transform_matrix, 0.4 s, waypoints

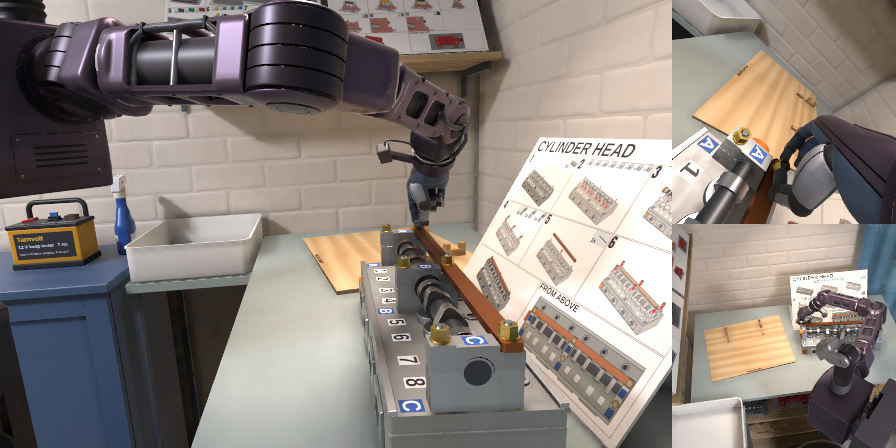R 455 -404 131, 0 0 -100, 76 65 0, 3, tips 14 28 90, 16 49 92, 5 37 59, -8 35 53, -19 34 47. Base. Camera -168 -767 294, 73 65 -21, 65 -76 -5
matrix: -0.649 0.761 0.002 0.455 0.761 0.649 -0.003 -0.404 -0.004 -0.001 -1.000 0.131; gripper: 0.003; thumb: 0.014 0.028 0.090; index: 0.016 0.049 0.092; middle: 0.005 0.037 0.059; ring: -0.008 0.035 0.053; little: -0.019 0.034 0.047
base: 0.000 0.000 0.000

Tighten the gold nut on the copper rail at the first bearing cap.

matrix: -0.648 0.761 0.002 0.455 0.761 0.648 -0.004 -0.404 -0.004 -0.001 -1.000 0.131; gripper: 0.009; thumb: 0.016 0.024 0.090; index: 0.014 0.054 0.092; middle: 0.005 0.037 0.058; ring: -0.008 0.035 0.052; little: -0.018 0.034 0.048
